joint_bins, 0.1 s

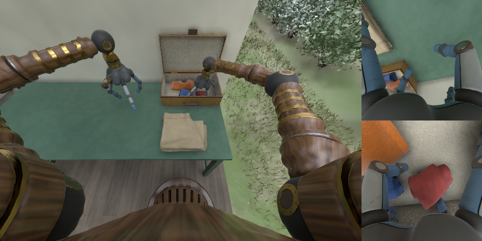R joints 26 83 -103 65 87 -68 -171, 859 -157 834, 10 6 -99, -85 -51 -12, 97, tips 0 -59 179, 146 0 157, 0 58 179, -146 0 158. L joints 60 92 -88 110 92 -91 -12, 646 317 1035, 1 0 -100, -47 88 -1, 90, tips 0 55 179, 146 0 158, 0 -55 179, -146 0 157. Torso joints 317. Base. Head 0 56. Camera 109 2 1549, 55 0 -83, 1 -100 0

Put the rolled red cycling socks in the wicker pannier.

128 128 128 128 128 127 128 152 128 124 128 128 128 128 128 134 128 128 128 128 128 128 128 128 128 128 128 117 128 128 128 128 128 128 128 128 128 128 128 128 128 128 128 128 128 128
